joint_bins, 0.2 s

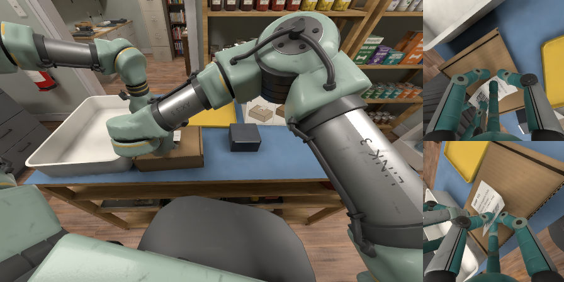R joints 116 -22 -104 100 -134 89 86, 404 235 118, 59 17 -79, -76 -21 -62, 0, tips 0 -9 146, 5 3 146, -6 3 146. L joints -48 131 45 108 -93 87 36, 457 310 124, 0 0 -100, 96 27 0, 16, tips 0 16 146, 14 -8 146, -14 -8 147. Torso joints 274. Base. Head 11 47. Camera 104 18 489, 67 13 -73, 19 -98 0

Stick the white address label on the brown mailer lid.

125 126 124 129 125 127 132 0 128 128 128 128 128 128 128 128 128 116 143 137 126 130 120 145 29 128 128 128 128 128 128 128 128 128 129 128 128 128 128 128
